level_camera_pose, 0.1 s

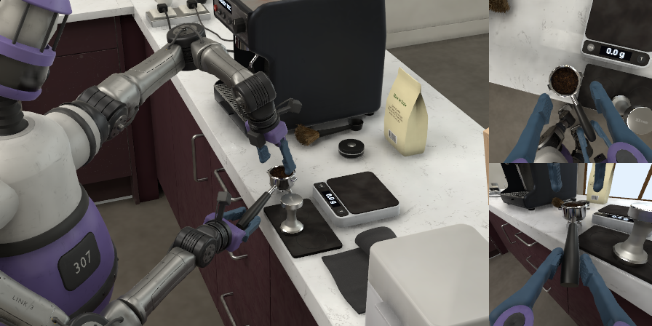R -20 1048 1514, 50 25 83, 79 26 -56, 25. L 51 953 1605, 23 95 22, 72 -1 -69, 63. Camera 1067, -1 51 86, 100 2 0
R495762628550525583579526444025 L513738651523595522572499431063

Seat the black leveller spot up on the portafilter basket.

R495762628551525583579526444000 L521738661524595521567500425070
